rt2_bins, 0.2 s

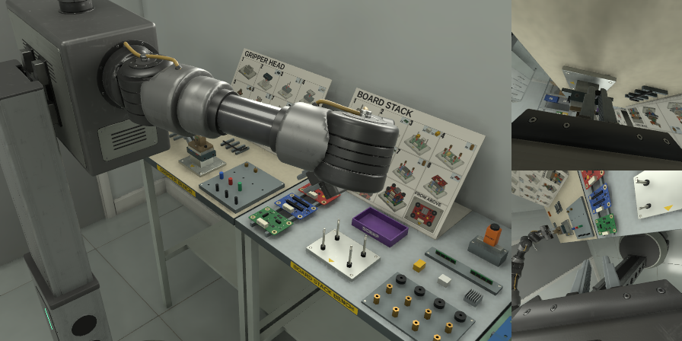R 397 -307 1107, 0 71 -71, 0 -71 -71, 22. L 454 332 910, 6 -71 -70, 100 9 0, 9. Base. Camera -270 -1026 1774, 49 68 -54, 80 -60 -1

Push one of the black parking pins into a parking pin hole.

0 128 128 128 128 128 128 203 128 127 129 128 128 127 255 128 128 128
